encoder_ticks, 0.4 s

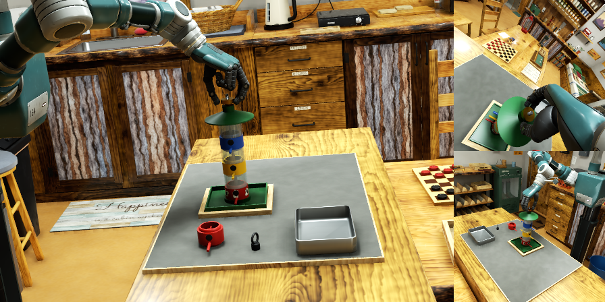R joints 124 28 -116 103 -99 64 -101, 579 -18 272, -1 1 -100, 100 -1 -1, 32, tips 14 24 124, 24 71 125, 6 71 125, -10 40 59, -22 40 53. Torso joints 731. Base. Camera 789 -1611 644, -13 95 -30, 99 11 -10
3455,2362,728,3215,918,2776,894,32,14,24,124,24,71,125,6,71,125,-10,40,59,-22,40,53,731,0,0,2048

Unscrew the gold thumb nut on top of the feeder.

3455,2162,691,3034,1066,3093,1382,33,14,24,124,24,71,125,6,70,125,-10,40,61,-22,40,55,731,0,0,2048
